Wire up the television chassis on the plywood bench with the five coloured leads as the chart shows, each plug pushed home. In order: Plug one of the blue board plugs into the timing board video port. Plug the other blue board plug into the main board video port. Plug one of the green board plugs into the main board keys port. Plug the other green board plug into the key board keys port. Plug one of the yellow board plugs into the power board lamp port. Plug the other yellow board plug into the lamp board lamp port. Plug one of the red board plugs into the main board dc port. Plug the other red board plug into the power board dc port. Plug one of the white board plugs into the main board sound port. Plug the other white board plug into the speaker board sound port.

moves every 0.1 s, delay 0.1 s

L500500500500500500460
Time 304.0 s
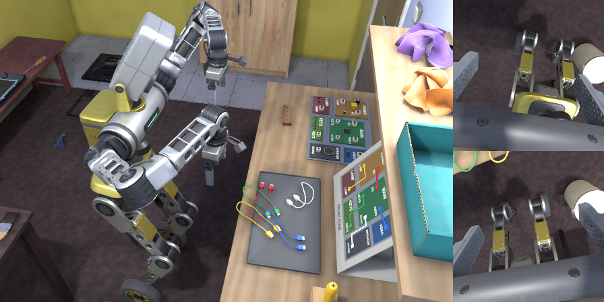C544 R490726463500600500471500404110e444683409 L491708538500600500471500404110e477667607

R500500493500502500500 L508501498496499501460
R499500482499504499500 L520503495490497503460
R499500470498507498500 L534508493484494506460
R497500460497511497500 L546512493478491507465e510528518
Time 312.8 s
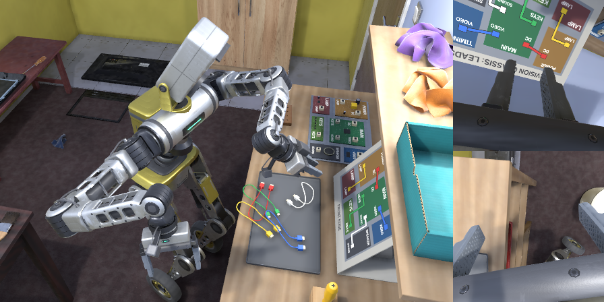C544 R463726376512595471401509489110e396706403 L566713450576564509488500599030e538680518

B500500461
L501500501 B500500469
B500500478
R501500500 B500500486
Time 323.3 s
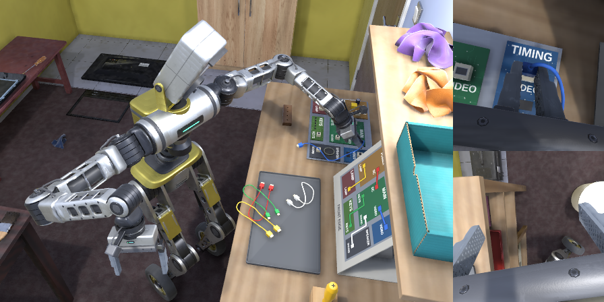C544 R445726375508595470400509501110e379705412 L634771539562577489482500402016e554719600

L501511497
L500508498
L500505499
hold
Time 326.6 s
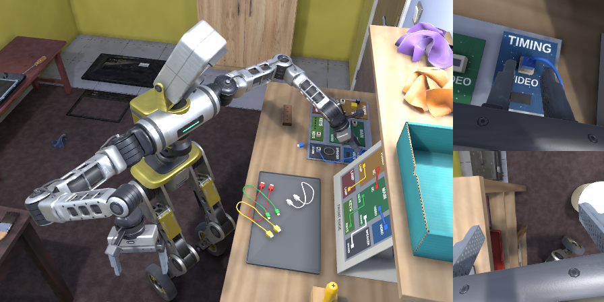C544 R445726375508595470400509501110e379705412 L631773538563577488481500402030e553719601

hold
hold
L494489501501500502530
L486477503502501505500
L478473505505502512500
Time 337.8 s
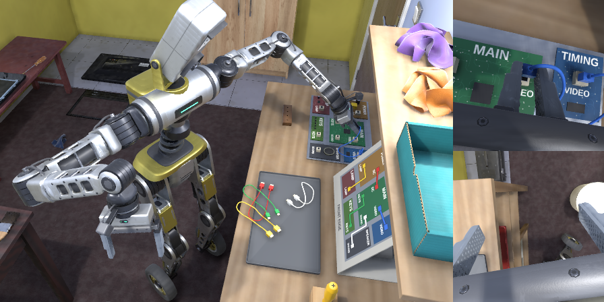C544 R445705375508595470400509501110e379685412 L635770560564576487480500402016e549696606

L500512500
L500510500
L500507500
L500504500
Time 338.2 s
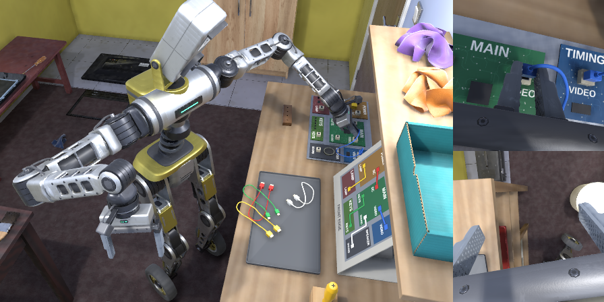C544 R445705375508595470400509501110e379685412 L635775560564576487480500402016e550698605

hold
hold
hold
L499500500
L499500501
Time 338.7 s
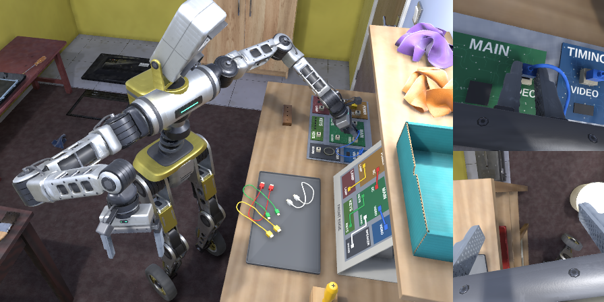C544 R445705375508595470400509501110e379685412 L635776560564576487480500402016e550698605

hold
L499500501
hold
L500500500
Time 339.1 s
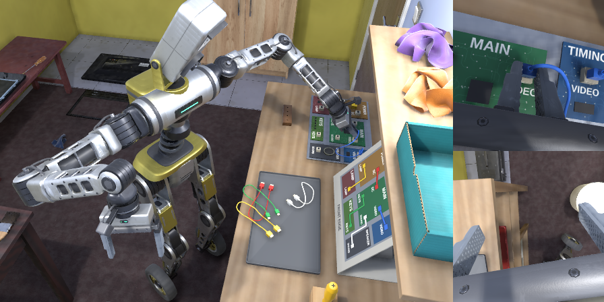C544 R445705375508595470400509501110e379685412 L635776561564576487480500402016e550698605

hold
L501502500
L501504500
L500506500
L500506500
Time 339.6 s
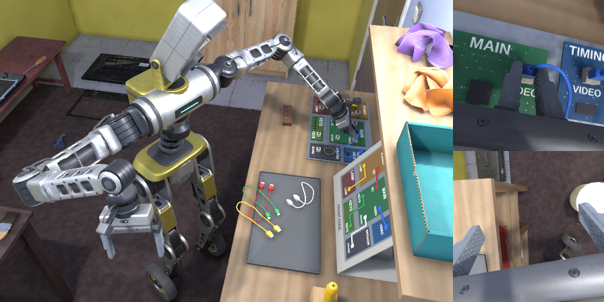C544 R445705375508595470400509501110e379685412 L635777561564576487481500402016e550698605

L500507500
L500510500
L500513500
L500515500
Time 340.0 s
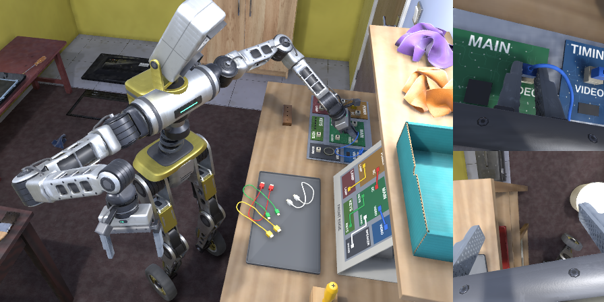C544 R445705375508595470400509501110e379684412 L635778561565575487481500402016e551699604

L500513500500500501500
L500510500
L500506500
L500502500
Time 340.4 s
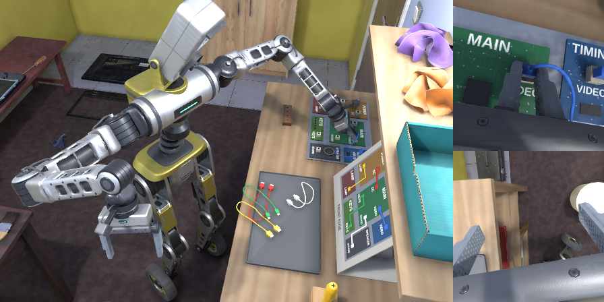C544 R445705375508595470400509501110e379685412 L635780561565575487481500402016e551699604

L500500500
L500498500
hold
hold
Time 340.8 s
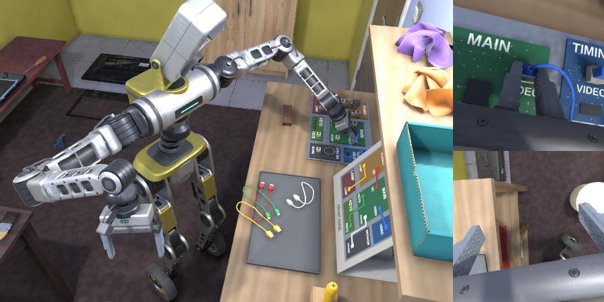C544 R445705375508595470400509501110e379685412 L635780561564576487480500402016e551699604

L500498500500500500514
hold
hold
hold
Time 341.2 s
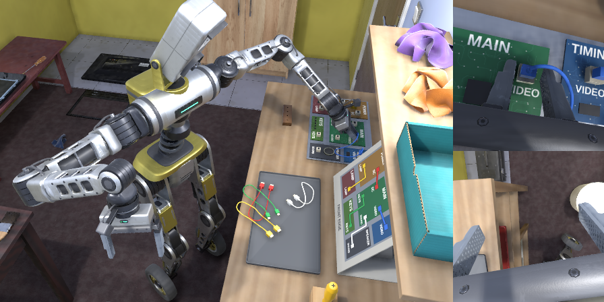C544 R445705375508595470400509501110e379685412 L635779561564576487480500402030e551699604

L500500500
L497495501
L494489501
L492486502
L492486502
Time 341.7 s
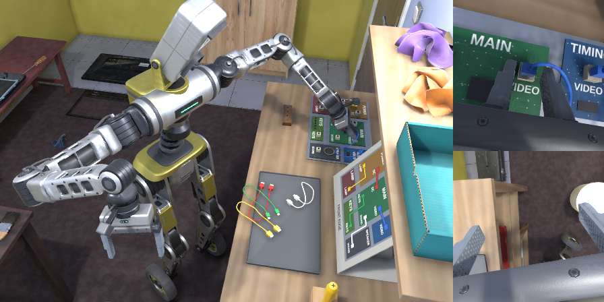C544 R445705375508595470400509501110e379685412 L634777561564576487481500402030e549698606

L495492501
hold
L500500499
hold
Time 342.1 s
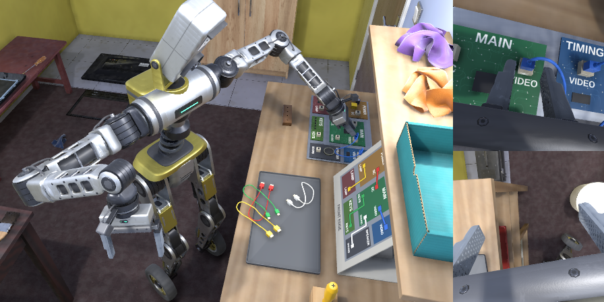C544 R445705375508595470400509501110e379685412 L632773561564576487481500402030e547696608

L499498500
L494489501499499501500
L489477501499498502500
L485463499497497504500
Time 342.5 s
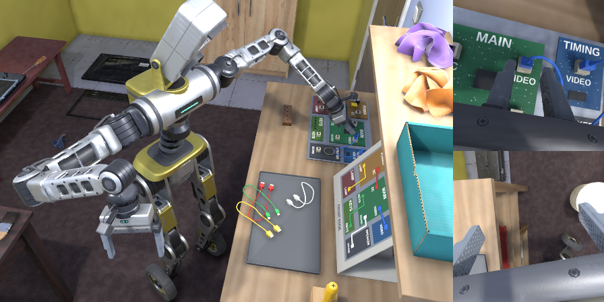C544 R445705375508595470400509501110e379685412 L630769562563576487482499402030e546695609

L482453494494495507500e483491515
L482448489492493510500e487497511
L483447486492493512500
L485452485493494511500
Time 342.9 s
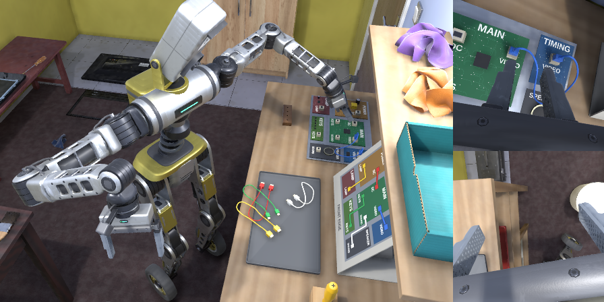C544 R445705375508595470400509501110e379684412 L622749558556582485491488401030e540691614

L488459486495495508500
L492469489497496505500
L495479492498498503500
L497489496499499502500
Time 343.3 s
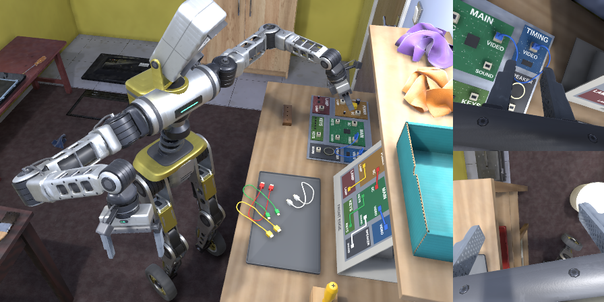C544 R445705375508595470400509501110e379684412 L618732553548586483499481402030e540691614

L499496498
hold
hold
B500500501
B500500510
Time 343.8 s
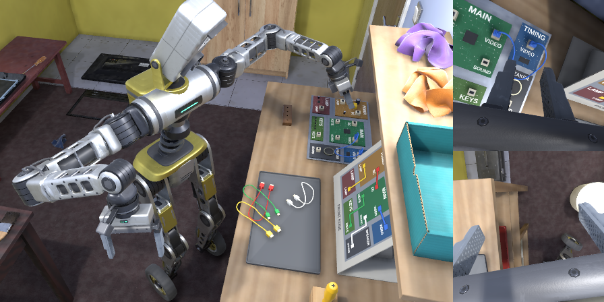C544 R445705375508595470400509501110e379684412 L617731552547586482500480402030e541692613

B500500525
R501500501 L500500502 B500500542
R502499501 B500500555
L500500502 B500500563
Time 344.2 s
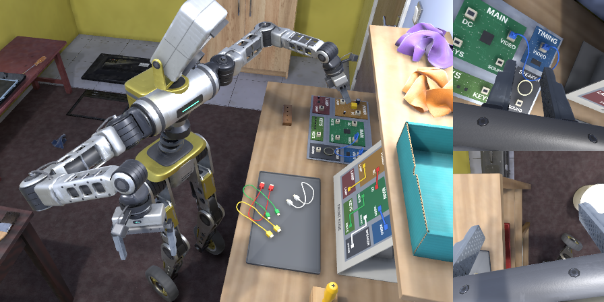C544 R456705376510595471401509494110e387684407 L615731564548586486507480402030e535691620

R501500500 B500500565
B500500561
B500500552
L500500499 B500500538
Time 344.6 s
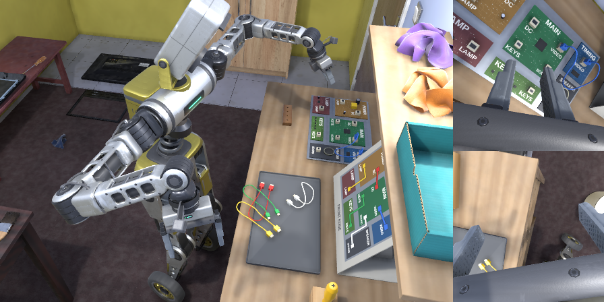C544 R484705380516595473404509475110e411684398 L604731596550586495525480405030e514691635

R499500499 B500500520
R498500499 L500500498
L501500498
hold
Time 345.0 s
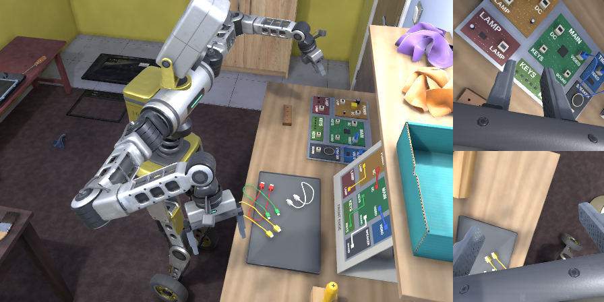C544 R495705383517595474406509468110e420684395 L598731607550586499532480407030e506691639

R500500500
hold
hold
L496502486497498500500
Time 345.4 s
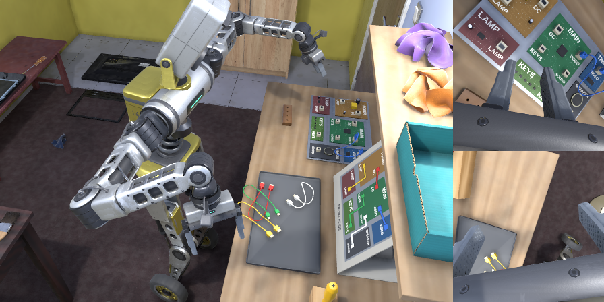C544 R494705383518595474406509468110e419684395 L598731606550586499532480407030e506692639

L492504471494496501500
L488506457490494501500
L485507447487493502500
L483508440483492504500
